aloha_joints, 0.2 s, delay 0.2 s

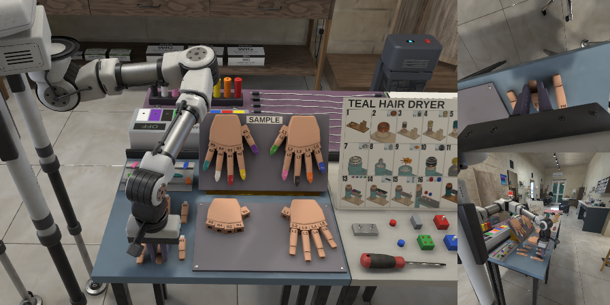R joints 13 100 101 118 -93 -77 -19, 390 -405 881, 2 0 -100, -93 36 -2, 15. Torso joints 655. Base. Camera 350 -989 1665, 26 73 -64, 95 -32 2
[0.222, 1.739, 1.760, 2.059, -1.617, -1.342, -0.326, 0.14, 0.655, 0.000, 0.000, 0.000]

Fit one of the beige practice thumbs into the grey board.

[0.151, 1.782, 1.685, 1.987, -1.708, -1.399, -0.112, 0.00, 0.655, 0.000, 0.000, 0.000]
